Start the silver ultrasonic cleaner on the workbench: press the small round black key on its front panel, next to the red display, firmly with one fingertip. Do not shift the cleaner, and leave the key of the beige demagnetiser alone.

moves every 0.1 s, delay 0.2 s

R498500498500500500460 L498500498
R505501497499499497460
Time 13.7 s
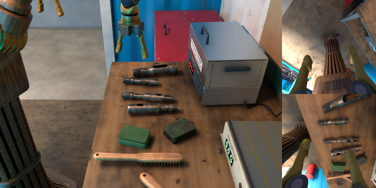C536 R491627483499600501588501453100e447519443 L401609546500600500588500453100e332522524

R512506495499497494460
R524512492498494489460
R534518489496492484460
R541522488495490480460
R544523488495489478471
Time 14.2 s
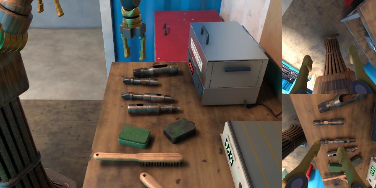C536 R497631481509600498590491458029e447520447 L401609546500600500588500453100e332522524

R545524488495489477500
R545524488495489477500
R546525488495489477500
R546525489495489477500
R546525489495488477500
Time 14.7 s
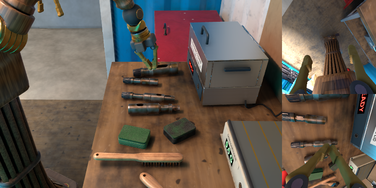C536 R515641476539592495588461472000e449528463 L401609546500600500588500453100e332522524

R545525490495488477500
R545525492495488477500
R544525493495489477500
R541524495495489478500
R536523496496490480500
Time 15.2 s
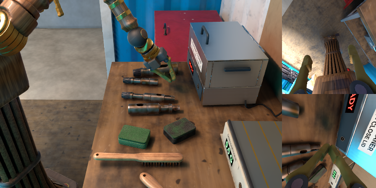C536 R534651473565576497575435489000e450551486 L401609546500600500588500453100e332522524

R528519498497491484500
R521514499498494488500
R513508499498496492500
R506504499499498495500
hold
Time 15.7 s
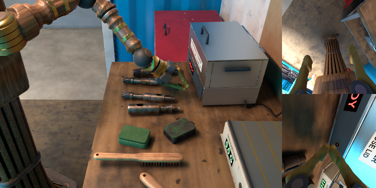C536 R545659472579561501561421500000e449576495 L401609546500600500588500453100e332522524

R500500498
hold
hold
hold
hold
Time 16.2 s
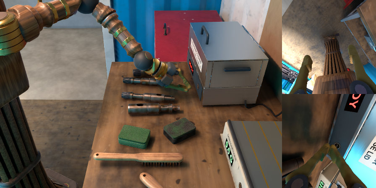C536 R546659472581559502559419501000e448579495 L401609546500600500588500453100e332522524

R498499497
hold
R498498497
hold
hold
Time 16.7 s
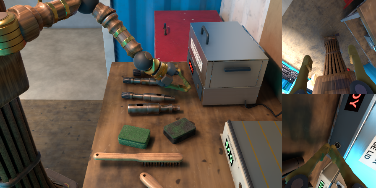C536 R546659472581559502559419501000e448579495 L401609546500600500588500453100e332522524

hold
R506501499
R512502500
R517503500
R517502500
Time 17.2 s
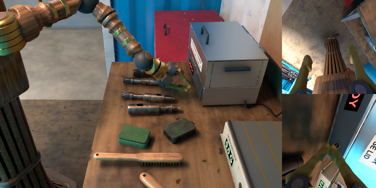C536 R548659472581559502559419501000e449579495 L401609546500600500588500453100e332522524

R514501500
R510500499
R507499499
R506499498
R504499498
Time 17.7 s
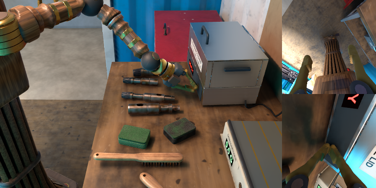C536 R553660472581559502559419501000e453580491 L401609546500600500588500453100e332522524

R504499498
hold
R502499498
R494497498
R484494498
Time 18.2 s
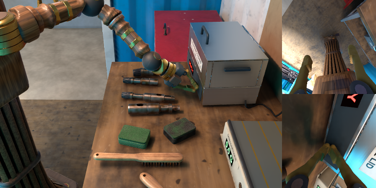C536 R554660472581559502559419501000e454580491 L401609546500600500588500453100e332522524

R475485498
R470477498
R473475498
R480479498
R488487498
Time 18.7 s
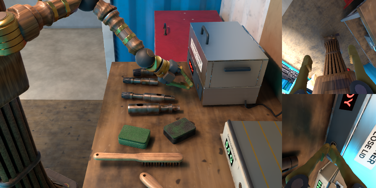C536 R546654472581559502559419501000e448574495 L401609546500600500588500453100e332522524

hold
R497497498
hold
hold
R490487498500500500540
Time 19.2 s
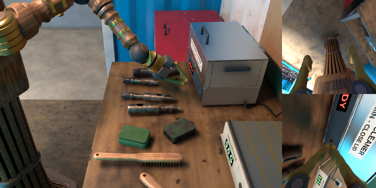C536 R543651472581559502559419501000e445571496 L401609546500600500588500453100e332522524

R480475498500500500540
R471463498500500500540
R468461497500500500540
R473466497500500500540
R480476497500500500540
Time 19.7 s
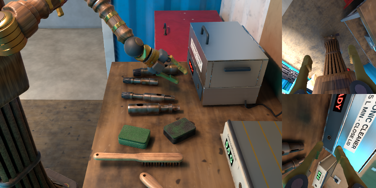C536 R536642472581559502559419501055e439562498 L401609546500600500588500453100e332522524

R488486498500500500529
R494493498
hold
hold
hold
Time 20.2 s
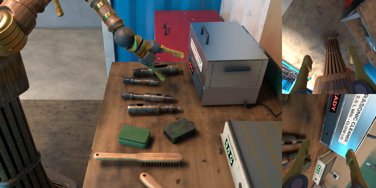C536 R530636472581559502559419501100e434555499 L401609546500600500588500453100e332522524

R504507498500500500460
R509515498500500500460
R515525498500500500460
R519532499500500500460
R523537499501500500460
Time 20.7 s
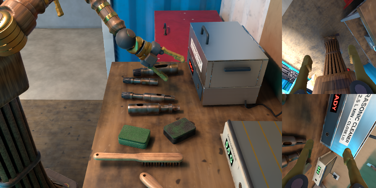C536 R533640472581559501559419501063e437559499 L401609546500600500588500453100e332522524

R526540499501500500460
R525537499500500500472
R523531499
R518523499
R513516499
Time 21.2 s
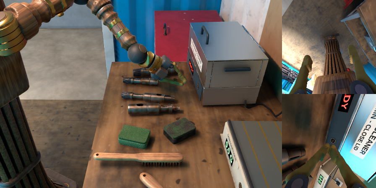C536 R543655472581559501559419501000e446574497 L401609546500600500588500453100e332522524

R507509498
hold
hold
hold
R506501499
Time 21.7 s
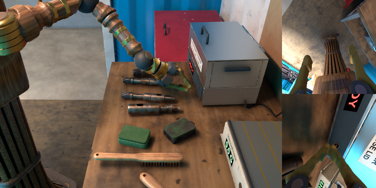C536 R547659472581559501559419501000e448578495 L401609546500600500588500453100e332522524

R512502499
R516503499
R515502499501499500500
R512501499
R510500499
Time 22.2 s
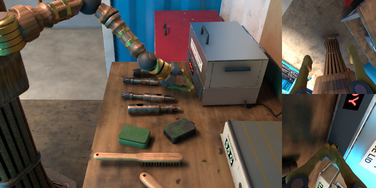C536 R551660472581559502559419501000e452579493 L401609546500600500588500453100e332522524

R508499499
R507499499
R505499499
R506499499
hold
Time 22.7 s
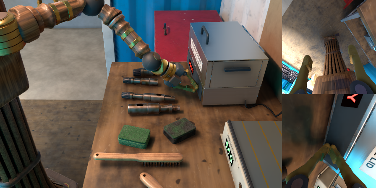C536 R554660472581559502559419501000e454579490 L401609546500600500588500453100e332522524

hold
hold
hold
hold
R491497500
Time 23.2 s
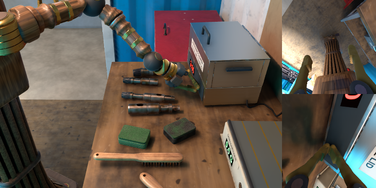C536 R555660472581559502559419501000e455579490 L401609546500600500588500453100e332522524

R481494500499501499500
R472486499
R469477499
R474475498500500500500
R480479498
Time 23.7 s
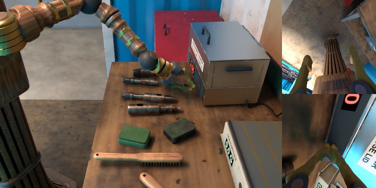C536 R550658473581558501558419501000e451578493 L401609546500600500588500453100e332522524

R488486497
hold
R498497498
hold
hold
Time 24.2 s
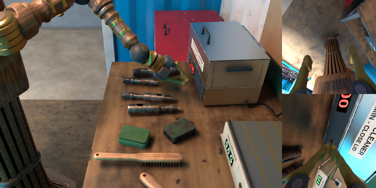C536 R543651472581559501559419501000e446571496 L401609546500600500588500453100e332522524

hold
R489487498500500500540
R479475498500500500540
R471463498500500500540
R468461497500500500540
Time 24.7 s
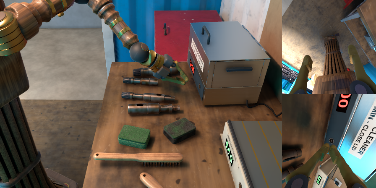C536 R541649473581559501559419501015e444568497 L402609546500600500588500453100e332522524

R473466497500500500540
R480475498500500500540
R488486498500500500529
R494493498
hold
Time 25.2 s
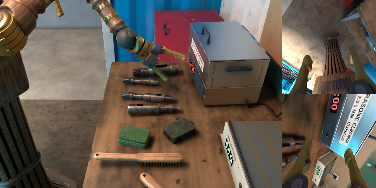C536 R531636472581558501558419501100e435556498 L401609546500600500588500453100e332522524

hold
hold
hold
hold
hold
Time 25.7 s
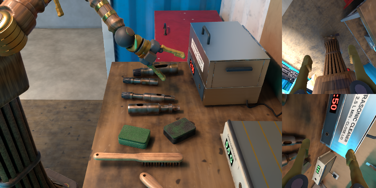C536 R531636472581558501558419501100e435555498 L401609546500600500588500453100e332522524

hold
hold
hold
hold
hold
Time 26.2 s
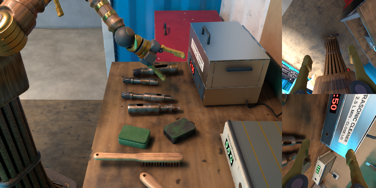C536 R531636472581558501558419501100e435555498 L401609546500600500588500453100e332522524

hold
hold
hold
hold
hold
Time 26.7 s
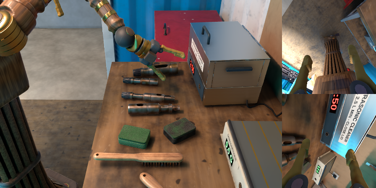C536 R531636472581558501558419501100e435555498 L401609546500600500588500453100e332522524

done
